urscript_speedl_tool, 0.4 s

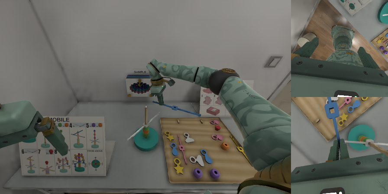R 94 370 481, 23 97 -11, -44 0 -90, 6. L -233 218 92, 0 100 -1, 89 0 46, 110. Base. Head -27 34. Camera 616, 0 57 82, 100 0 0

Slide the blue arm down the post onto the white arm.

speedl(in_tool([-0.116, 0.113, -0.148, -0.11, -0.01, 0.41]), a=5) # right
rq_move(255) # right
speedl(in_tool([0.000, 0.000, 0.000, 0.00, 0.00, 0.00]), a=5) # left
rq_move(0) # left
set_base([0.000, 0.000, 0.000])
set_head([0.00, 0.00])
